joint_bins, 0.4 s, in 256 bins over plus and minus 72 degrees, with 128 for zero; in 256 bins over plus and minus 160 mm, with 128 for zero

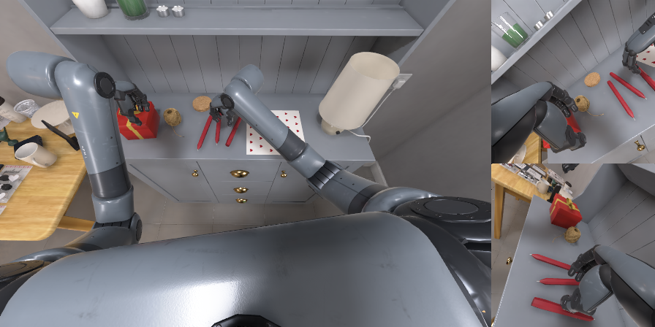R joints 32 13 -32 100 33 -79 -3, 577 19 1011, 0 -2 -100, 63 77 -1, 37, tips 17 19 124, 26 72 125, 6 73 125, -15 72 121. L joints 18 17 2 128 20 -107 8, 528 266 1127, 0 0 -100, -99 13 0, 40, tips 17 -18 124, 26 -74 125, 6 -74 125, -15 -74 121. Torso joints 767. Base. Camera 114 -8 1503, 47 -6 -88, -13 -99 0

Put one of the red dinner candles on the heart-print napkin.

163 121 108 76 166 154 98 77 128 132 127 128 125 128 128 126 128 128 128 128 128 128 128 128 128 128 128 95 128 124 128 128 129 128 128 128 128 128 128 128 129 128 128 128
